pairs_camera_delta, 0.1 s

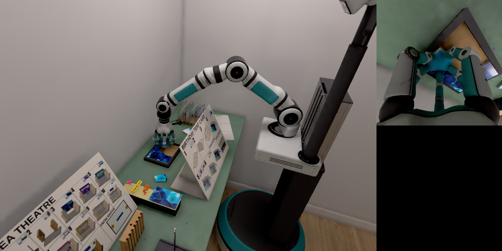R -139 99 1304, -4 83 55, -52 45 -72, 41, tips 0 -27 145, 30 -10 146, 16 22 145, -17 25 146, -30 -11 146. Base. Camera 841, 4 -84 -55

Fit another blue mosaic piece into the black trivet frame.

position x=+0 y=+0 z=+0 grip=-15 thumb thumb_x=+0 thumb_y=+4 thumb_z=-2 index index_x=-11 index_y=+3 index_z=-4 middle middle_x=-5 middle_y=-6 middle_z=-3 ring ring_x=+6 ring_y=-9 ring_z=-4 little little_x=+11 little_y=+4 little_z=-4 | base forward=+0 left=+0 turn_left=+0.0
